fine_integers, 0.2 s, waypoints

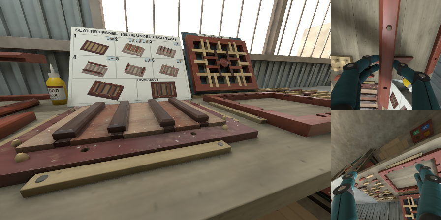R 370 -371 202, 29 -17 -94, 2 98 -17, 126, tips 0 -75 146, 12 74 147, -12 74 147. L 311 530 146, -2 0 -100, 87 49 -2, 26, tips 0 22 145, 12 -21 147, -12 -21 146. Base. Head 14 17. Camera 181 23 95, 93 23 -30, 25 -97 0
37009,-37084,20236,-98,28340,-2503,12610,0,-7489,14558,1151,7367,14672,-1152,7367,14672,31111,52956,14557,-15842,-26970,208,2618,0,2207,14520,1151,-2120,14666,-1151,-2123,14638,0,0,0,2482,3002

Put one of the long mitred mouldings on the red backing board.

37031,-37083,20248,-100,28334,-2494,12610,0,-7487,14559,1151,7360,14675,-1152,7360,14675,34159,47014,13657,-15858,-26986,345,1144,0,96,13668,1151,-451,14094,-1151,-440,14050,-5,6,2,2488,3001
